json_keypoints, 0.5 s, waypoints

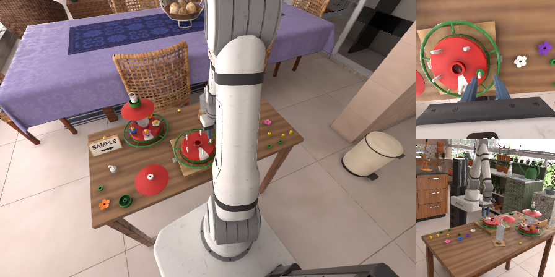R 410 -171 122, 1 0 -100, -13 -99 0, 35. Base. Head -31 52. Camera -13 112 740, 53 -32 -79, -51 -86 0
{"arm": {"points": [408.8, -171.5, 241.8, 413.0, -144.3, 121.9, 406.0, -198.6, 121.8]}, "base": [0.0, 0.0, 0.000], "head": [-0.540, 0.906]}

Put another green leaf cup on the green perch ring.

{"arm": {"points": [388.1, -348.8, 194.6, 395.1, -323.2, 74.4, 382.3, -376.4, 74.8]}, "base": [0.2, 0.0, 0.000], "head": [-0.538, 0.907]}
